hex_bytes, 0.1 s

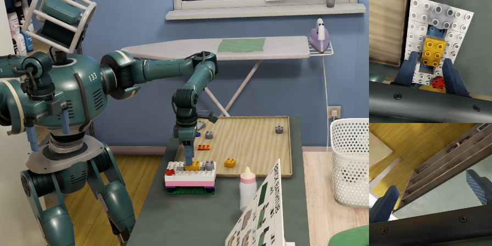R -413 619 1383, 0 100 -1, 52 1 85, 110. L -42 833 1630, 0 100 0, -13 0 -99, 41. Base. Camera 945, -3 40 92, 100 7 0

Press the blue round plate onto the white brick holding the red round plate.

8008008008008008000007EE71F7A97FE802865AE4800800800
